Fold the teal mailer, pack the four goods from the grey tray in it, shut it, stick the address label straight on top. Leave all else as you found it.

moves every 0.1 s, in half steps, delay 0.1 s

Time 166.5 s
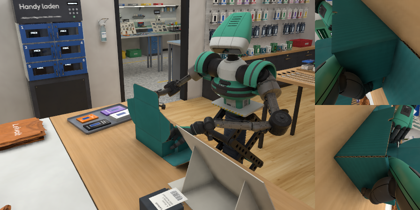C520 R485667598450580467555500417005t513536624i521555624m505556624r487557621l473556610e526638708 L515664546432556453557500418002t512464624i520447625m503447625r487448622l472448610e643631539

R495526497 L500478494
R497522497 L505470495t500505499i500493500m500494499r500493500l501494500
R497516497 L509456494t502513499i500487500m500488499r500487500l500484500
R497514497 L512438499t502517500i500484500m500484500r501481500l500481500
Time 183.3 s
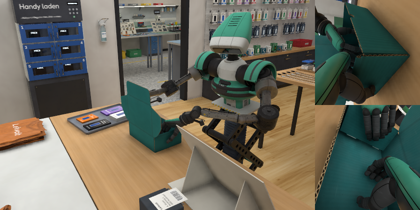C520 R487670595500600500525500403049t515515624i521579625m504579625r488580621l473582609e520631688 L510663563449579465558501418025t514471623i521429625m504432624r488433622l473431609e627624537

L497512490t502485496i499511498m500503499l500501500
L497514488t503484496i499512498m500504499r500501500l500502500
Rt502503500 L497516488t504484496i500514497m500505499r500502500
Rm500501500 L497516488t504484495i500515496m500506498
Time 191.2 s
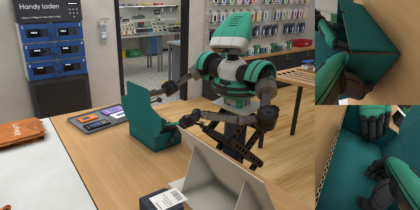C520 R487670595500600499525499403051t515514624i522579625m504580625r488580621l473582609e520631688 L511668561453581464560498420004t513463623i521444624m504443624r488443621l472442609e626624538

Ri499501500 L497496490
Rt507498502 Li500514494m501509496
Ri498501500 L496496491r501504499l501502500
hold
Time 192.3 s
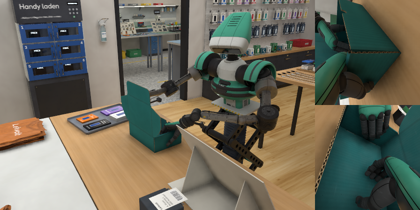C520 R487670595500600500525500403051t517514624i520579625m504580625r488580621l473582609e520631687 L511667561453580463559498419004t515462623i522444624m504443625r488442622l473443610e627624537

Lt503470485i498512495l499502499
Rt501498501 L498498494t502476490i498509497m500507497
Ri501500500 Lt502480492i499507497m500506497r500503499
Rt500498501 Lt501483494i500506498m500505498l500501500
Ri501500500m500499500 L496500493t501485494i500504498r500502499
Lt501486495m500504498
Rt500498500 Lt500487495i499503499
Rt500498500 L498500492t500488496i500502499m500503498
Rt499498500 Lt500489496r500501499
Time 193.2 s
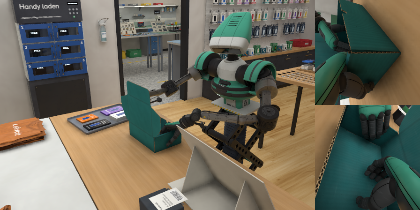C520 R487670595500600500524500403051t516514624i521579625m504579625r488580621l473582609e520631687 L511667561452580463559498419005t515463624i521443624m504443625r488442621l473443609e627624537

Lm500503499
Rm500500501 L498504492t499487495i500503499
Rt499499501 L498510494t499486495i499504499m500504498
L498516492r500501500
Rt499499501 L500522492
L500528492
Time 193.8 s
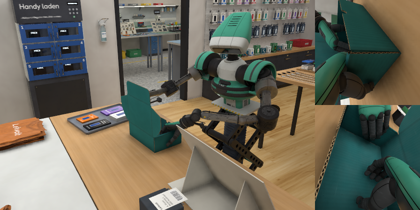C520 R487670595500600499524499403050t515514624i522580625m504579625r488580621l473582609e520631688 L511667561452580464559499419005t514463624i520444624m504443624r488442621l473443609e627624537

Ri499500500 L499534490
Rt499498501 L499538490t503485495m501503499
Rm501500500 L499542490
L499544490
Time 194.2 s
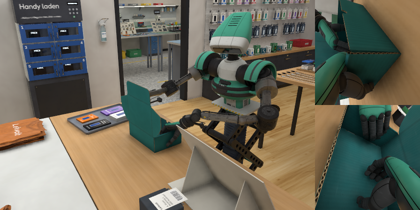C520 R487670595500600499524500403050t514515624i521580625m504579626r488580621l473582609e520631688 L511668561452580464559499420005t514464624i520444624m504443624r488442621l472443609e627624538

L499546490m500503499
Rt501497501
L499546490
Rt502497500
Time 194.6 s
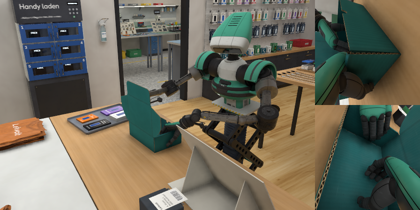C520 R487670595500600500524500403049t514515625i521580625m504579625r488580621l473582609e520631687 L511668561452580464559499420005t513464624i520444624m504443624r488442621l472443609e626624538

hold
hold
Rt503497501 L499548490t503486495i500502499
L499552490t503487496
Ri501500500 L499554490i500501500
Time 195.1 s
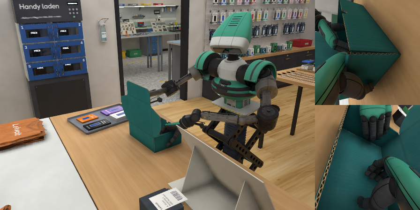C520 R487670595500600500525500403050t514515624i521580625m504579625r488580621l473582609e520631688 L511668561452580464559500420005t513464624i520444623m504444624r488443621l472443609e626624538

Rm500501500 Lt503487496
Rt504496501 L499554488t504488496m500502499
hold
Ri500499501
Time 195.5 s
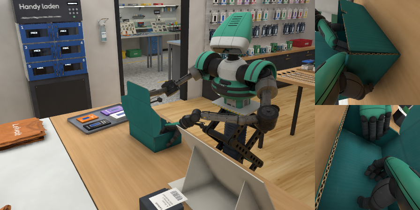C520 R487670595500600500525500403050t514515624i521580625m504580625r488580621l473582609e520631687 L511668561453581465559500420005t512465624i520444624m504444624r488443621l472443609e626624538

Rm499500501 Lt504488497
Rt505495501
Rm500499500
Lm500501500
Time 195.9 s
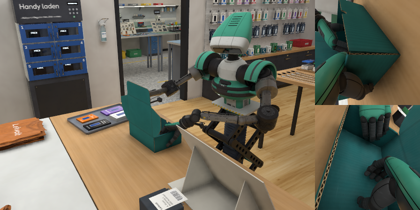C520 R487670595500600499525499403050t514515624i521579626m504580626r488580621l473582609e520631688 L511668561453581465559500420006t512465624i520444624m504444624r488443621l472443609e626624538

Ri499500500
hold
hold
Rt506495500i499500499 L499552488
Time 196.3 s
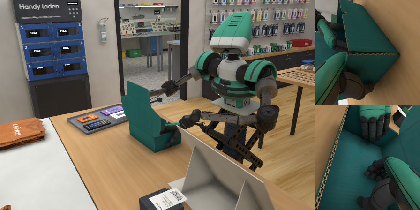C520 R487670595500600499525499403049t514515624i521579626m504579626r488580621l473582609e520631687 L511668561453581465559500420006t512465624i520444624m504444625r488443621l472443609e626624538

L499554488
hold
Rt507496501
Ri500501500
Ri501501500m500501500
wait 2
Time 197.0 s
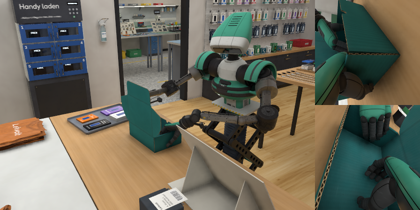C520 R487670595499600500525500403050t514515624i521580625m504579625r488580621l473582609e520631687 L511669561453581465559500420006t512465624i520444624m504444625r488443621l472443609e626625538

Rm499500500 L499556488t504484495i500502499m500502499
Rt507495501 Lt506473489i500508497m500505498r500502499l501501500
Lt507464482i500513494m500508496r500503499l501502499
Ri500499501
L499556488t508464481i499513494m501508496
Lr500503499
hold
Rt508496501
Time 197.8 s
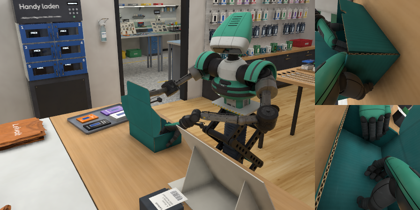C520 R487670595500600499525499403050t515515624i521579626m504580625r488580621l473582609e520631687 L511669561453581465560499420003t512464624i520446623m504445624r487444621l472444609e626624538

hold
Rm501500500
hold
Rt508495501 L499548488
L497534490
L496518493t504481493i500507497m500504498r500502499l500501500
L495500495t500501500i500501500m500501500r500501500l500501500
Ri499501499 L495490495i500499500m500499500r500499500l500499500
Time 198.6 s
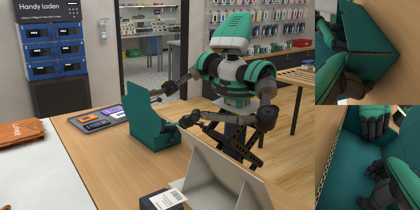C520 R487670595500600499525499403050t516514625i522578626m504580625r488580621l473582609e520631687 L511668561454581464559498419004t512464624i520445623m504444624r487444621l472444609e626624538

L495484495t500501500i500499500m500499500r500498500l500498500
Rt505497500 L495484497t499501500i500498500m500498500r500497500
L496492499t499502500i500498500m500498500r500497500l500497500
Rt500502500i500499500 Lt501509500i500489501m500490500r500491500l500491500
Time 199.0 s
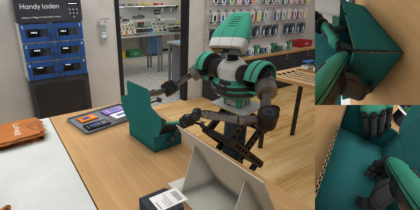C520 R487670594500600500525500403051t517513624i521579625m504579625r488580621l473582609e520631687 L510665561450579465558500419009t512467624i520442624m504442625r487441621l472442609e627624537

Rt499508499i500496500m500498500 Lt502509500i501487501m500489500r500490500l500490500
Rt499509499 Li501491501l500491500
Lt502503500l500494500
Li501500500
